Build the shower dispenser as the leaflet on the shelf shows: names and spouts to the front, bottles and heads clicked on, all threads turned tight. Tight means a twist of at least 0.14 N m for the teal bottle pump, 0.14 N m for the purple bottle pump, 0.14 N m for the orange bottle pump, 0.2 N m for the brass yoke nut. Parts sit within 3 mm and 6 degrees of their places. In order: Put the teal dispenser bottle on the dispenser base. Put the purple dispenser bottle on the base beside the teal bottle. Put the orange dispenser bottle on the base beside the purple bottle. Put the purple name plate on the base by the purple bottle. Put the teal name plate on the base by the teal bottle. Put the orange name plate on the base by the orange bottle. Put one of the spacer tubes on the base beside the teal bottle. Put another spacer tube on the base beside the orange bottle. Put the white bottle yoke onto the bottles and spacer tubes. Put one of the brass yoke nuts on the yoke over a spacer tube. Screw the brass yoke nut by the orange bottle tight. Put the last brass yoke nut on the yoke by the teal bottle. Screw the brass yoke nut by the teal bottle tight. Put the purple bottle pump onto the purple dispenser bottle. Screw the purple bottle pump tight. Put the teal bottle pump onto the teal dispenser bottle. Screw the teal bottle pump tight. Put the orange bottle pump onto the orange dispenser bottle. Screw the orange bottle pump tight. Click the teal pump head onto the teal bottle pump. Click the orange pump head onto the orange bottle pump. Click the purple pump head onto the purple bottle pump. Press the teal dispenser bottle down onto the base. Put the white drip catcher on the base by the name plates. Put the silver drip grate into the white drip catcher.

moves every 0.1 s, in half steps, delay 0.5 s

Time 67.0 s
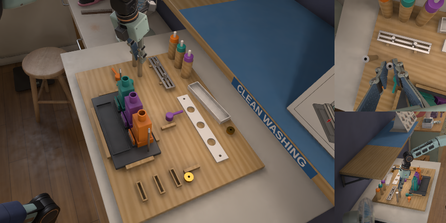C552 R486640422516596522581500442016e426551338

R482436454500448500500
R475422442500434500500
R469416434499426502500
R468422432499422502500
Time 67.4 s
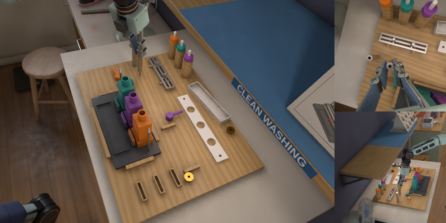C552 R486631421515596522585498447016e425548335

R468438432499426502500
R470458437499436502500
R477482454499454502500
R484500473499472502500
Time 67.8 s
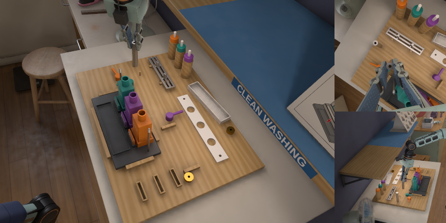C552 R482617411507596526598498482016e425539321

R493504488497488501500
R497504496498496499500
hold
hold
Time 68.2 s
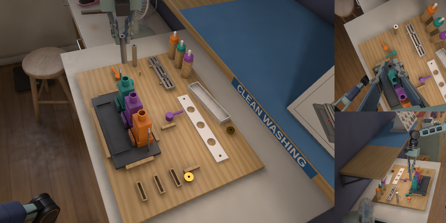C552 R475605397493596526594498533016e424535312

hold
R502504501
R503508499
R503512499499500502500
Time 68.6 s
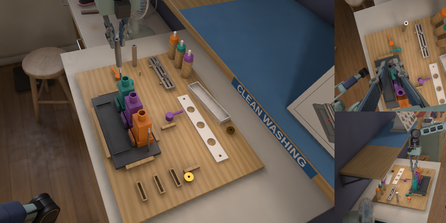C552 R473606395491597524591499541016e424535311

R500510500
R500510500
R500510500
R500512500
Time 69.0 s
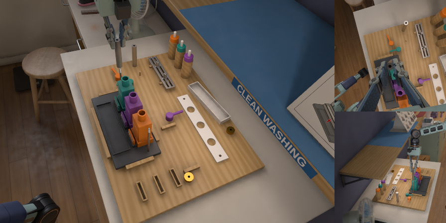C552 R474607395490597524591499541016e424535311

R500512500
hold
hold
hold
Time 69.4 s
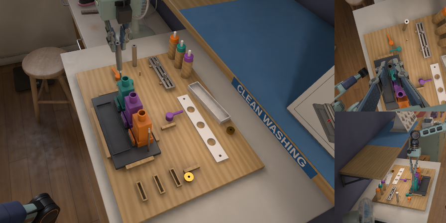C552 R474609395490597524591500541016e425535311

R500510500
R499526502503500499500
R499544502
R500556500
R500564500
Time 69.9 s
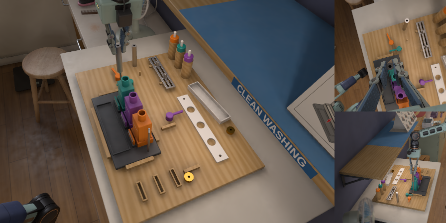C552 R474611395490597523591500541016e425535311

R500566500
R500564500
R501562498
R501548498
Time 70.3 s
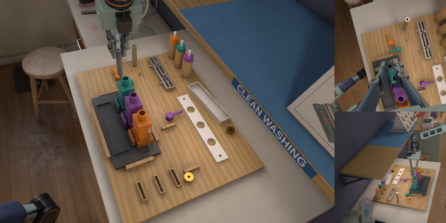C552 R474620395490596525591499541016e426536312

R500532500
R498514499
R498504499
hold
